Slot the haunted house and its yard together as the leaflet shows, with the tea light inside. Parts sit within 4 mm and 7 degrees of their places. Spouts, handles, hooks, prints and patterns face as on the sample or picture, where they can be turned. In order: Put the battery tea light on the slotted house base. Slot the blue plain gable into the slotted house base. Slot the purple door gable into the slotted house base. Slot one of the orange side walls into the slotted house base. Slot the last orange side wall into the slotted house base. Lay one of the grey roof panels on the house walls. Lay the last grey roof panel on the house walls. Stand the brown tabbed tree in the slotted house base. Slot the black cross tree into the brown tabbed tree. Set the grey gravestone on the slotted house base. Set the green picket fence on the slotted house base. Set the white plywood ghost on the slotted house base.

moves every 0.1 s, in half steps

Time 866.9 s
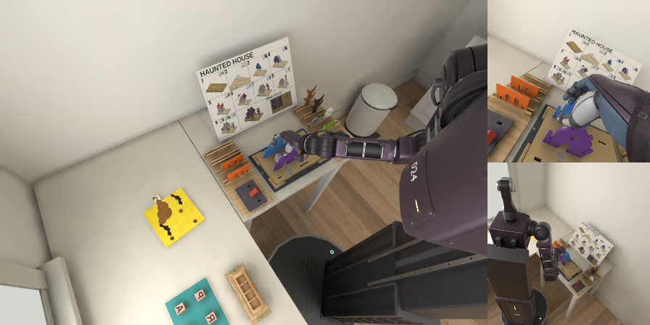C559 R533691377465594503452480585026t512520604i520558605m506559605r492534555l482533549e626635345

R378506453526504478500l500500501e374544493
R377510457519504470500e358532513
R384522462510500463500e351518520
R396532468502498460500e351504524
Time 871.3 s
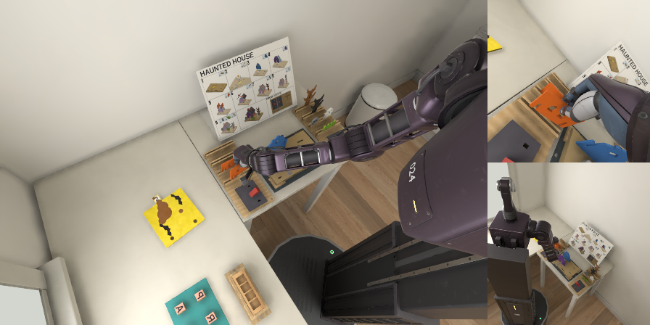C559 R504701369498599513437489577000t512533604i521544606m505545605r492534548l482535544e586640353

R523470508503456505500
R525474508503458505500
R527476510503458505500
R528478512504456503500
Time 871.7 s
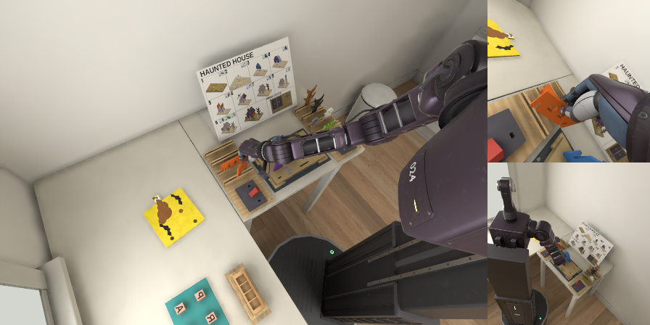C559 R508695371490599514416484552000t512533604i521544606m505545605r492535547l482536543e597636364

R530482513504456501500
R532484513502456500500
R532486513502458500500
R532486513502458498500
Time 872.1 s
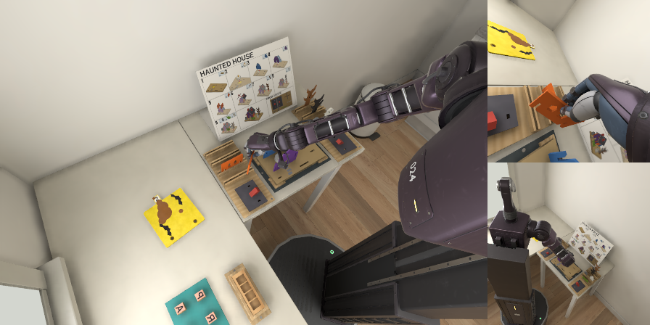C559 R515692374486598512405483525000t512533604i521544606m505545605r492535547l482536543e604627377

R530488513502458498500
R532488515502456498500
R532490515501456496500
R530490515501456496500
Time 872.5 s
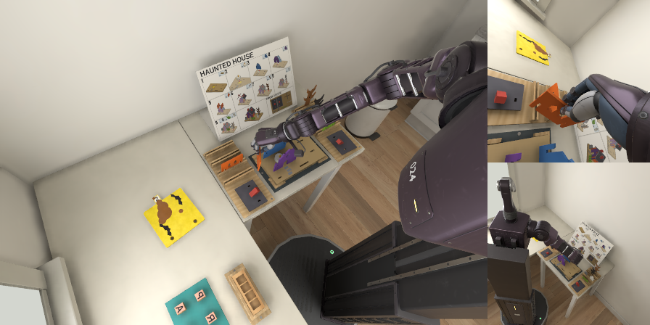C559 R521690377484598509401484496000t512533604i521544606m505545605r492535547l482536543e606616389

R530490515499458494500
R532492513499458494500
R532492515499458494500
R532496515499458494500
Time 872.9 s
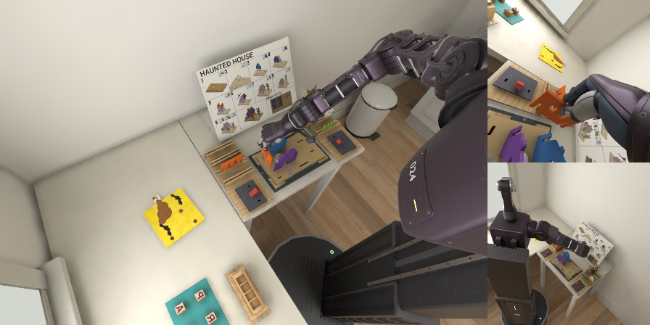C559 R527688380486599504406488469000t512533604i521544606m505545605r492535547l482536543e602603399

R530498515499460494500
R526504512499468496500
R519510507499476496500
R514514502499486496500
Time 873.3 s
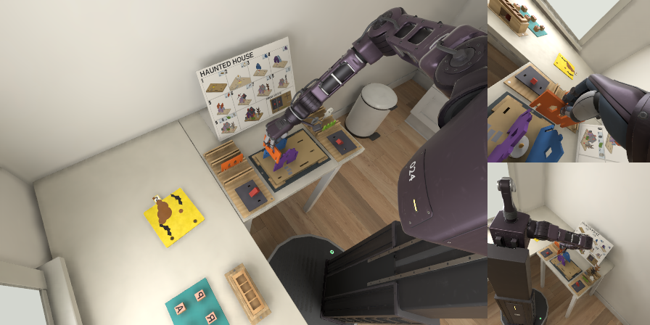C559 R532689383487599501415490449000t512533604i521544606m505545605r492535547l482536543e594594404

R504512499
R503508496
hold
hold
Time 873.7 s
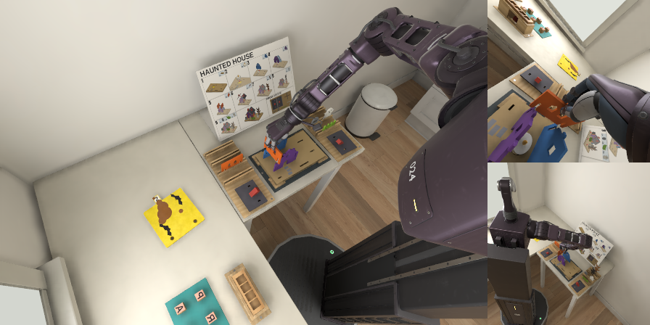C559 R533691383489599500416490446000t512533604i521544606m505545605r492535547l482536543e592594404

hold
R504504503498504502500i493478488r499501499
R509510507495508503500
R509522507
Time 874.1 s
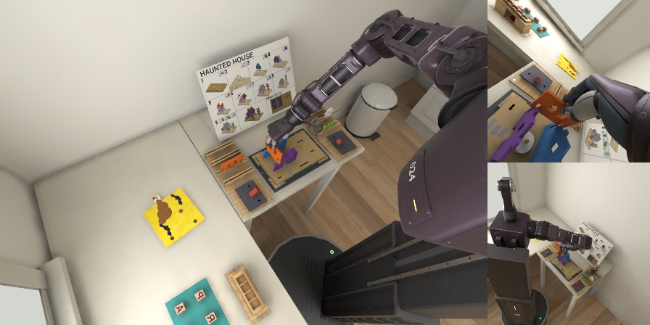C559 R534692384488599498415488449000t512533604i520544606m505545605r491536547l481536543e594596403

R506530501
R500534498
R502534500
R502534502
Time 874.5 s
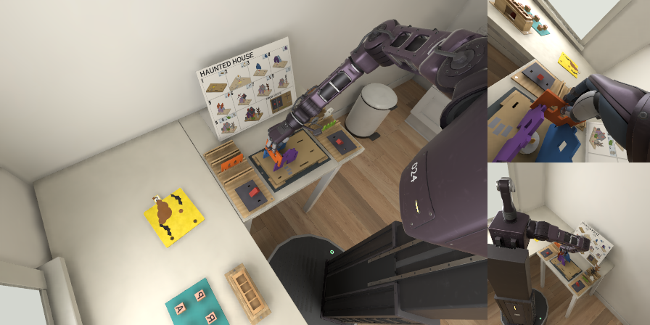C559 R534697383486599498415487449000t513534604i520544606m505545604r491536547l481536543e593600401

R501534504
hold
hold
R498504500i493476487m499486491
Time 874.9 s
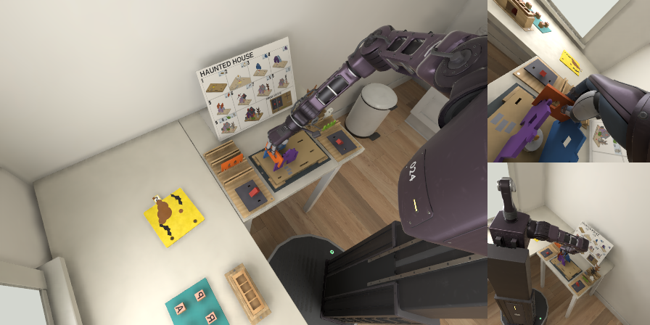C559 R535700384487599498414488450000t513535603i521545606m505543604r491536547l481536543e593603400

hold
hold
hold
R498502502498500500500
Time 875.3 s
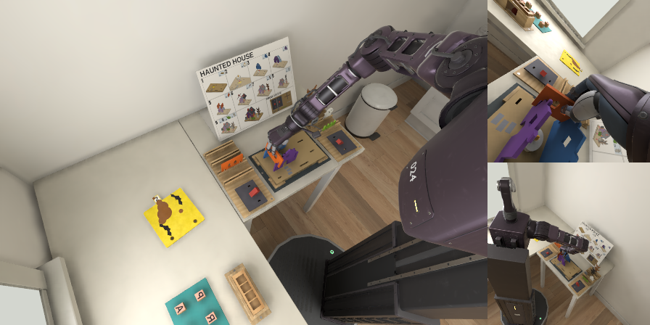C559 R535701384487599498414488450000t513535603i521545606m505543604r491536547l481536543e592603399

R495502503496500497500
R495504503495500495500
R493504505495500495500
R493506505493500495500
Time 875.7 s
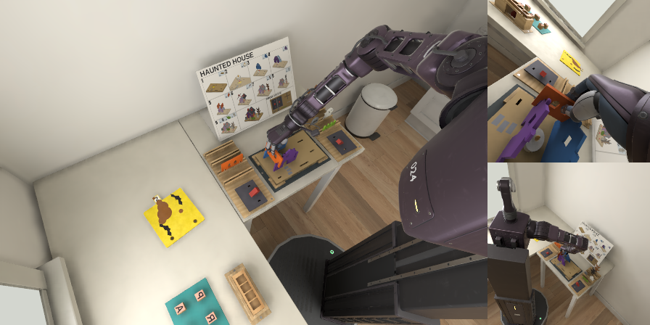C559 R534701384490599494414488450000t513535603i521545606m505543604r491536547l481536543e590603400

R495506505493500495500
R495504505495500495500
R495504503497500495500
Rt506533478i492475486
